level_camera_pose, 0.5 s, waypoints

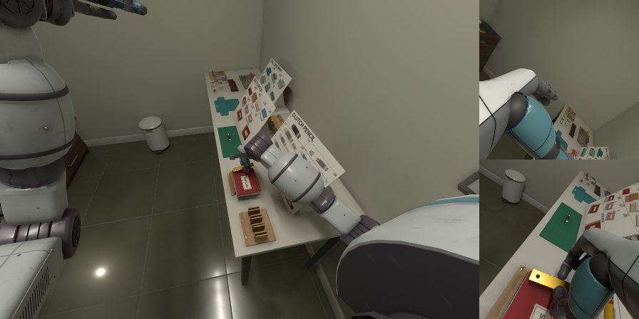R 21 668 594, -3 100 -3, -19 3 98, 4, tips 23 39 134, 27 71 135, 9 56 79. L -276 57 550, 59 30 75, 79 -4 -61, 119, tips 21 14 152, 30 -130 154, 6 -130 154. Base. Head -22 46. Camera 749, 0 72 69, 100 0 0
R505667399497600497481503598004t500500500i500500500m500500500 L431514388559530575579496439119t500500500i500500500m500500500 B500500500 E500500

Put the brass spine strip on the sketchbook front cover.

R504670399485598485486513598000t502509495i501494498m500500501
